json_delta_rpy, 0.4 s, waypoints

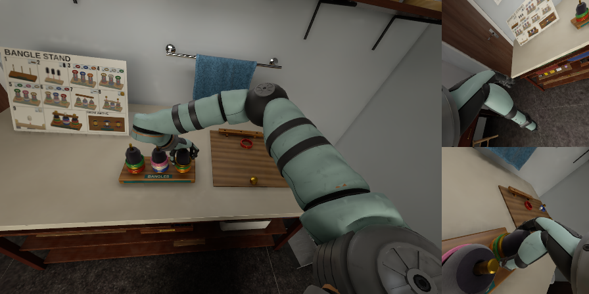R 573 -246 68, 0 -1 -100, 1 -100 1, 55, tips 12 6 104, 18 73 105, 3 73 105. L 337 401 305, 0 0 -100, -100 0 0, 81, tips 13 10 103, 18 -89 104, 3 -90 105. Base. Head -37 31. Camera 189 -53 520, 55 -51 -66, -58 -80 14

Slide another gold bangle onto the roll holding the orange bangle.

{"right": {"position": {"x": 0.0, "y": -0.2, "z": 37.7}, "grip": 0.85, "thumb": {"thumb_x": 0.0, "thumb_y": -7.8, "thumb_z": 0.0}, "index": {"index_x": 0.0, "index_y": 7.0, "index_z": 0.0}, "middle": {"middle_x": 0.0, "middle_y": 6.4, "middle_z": 0.0}}, "left": {"position": {"x": 0.1, "y": 0.1, "z": -0.1}}, "base": {"forward": -0.1, "left": 0.0, "turn_left": 0.0}, "head": {"pan": 0.1, "tilt": 0.0}}
